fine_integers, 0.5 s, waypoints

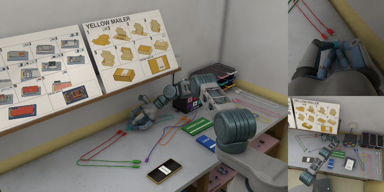R 752 -199 21, 55 52 -65, 16 -83 -53, 13, tips 0 -20 158, 22 0 157, 0 11 157, -11 0 157. Base. Camera 37 814 854, 48 -74 -47, -85 -53 -1
75181,-19866,2075,-24249,271,-7988,1260,0,-2022,15779,2236,0,15745,0,1137,15722,-1121,0,15737,0,0,0

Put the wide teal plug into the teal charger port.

75248,-19732,2213,-24249,268,-7959,1660,0,-1824,15758,1713,0,15743,0,1829,15731,-2007,0,15671,24,0,7
